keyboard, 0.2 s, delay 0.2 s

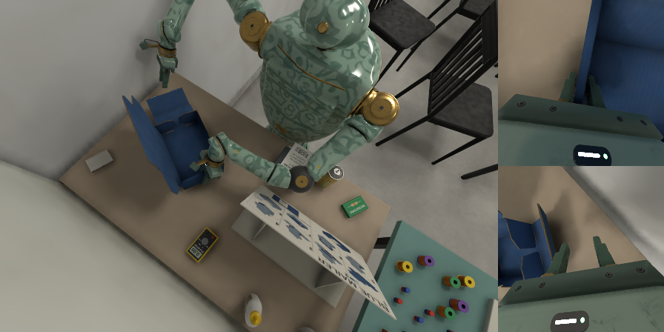R -323 811 691, -30 86 -40, -42 26 87, 45. L -127 873 270, -37 88 -29, -44 11 89, 21. Base. Camera 897, 6 93 35, 100 -7 0

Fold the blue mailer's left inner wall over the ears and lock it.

L> a3 r26 w2 i1 l2 x1
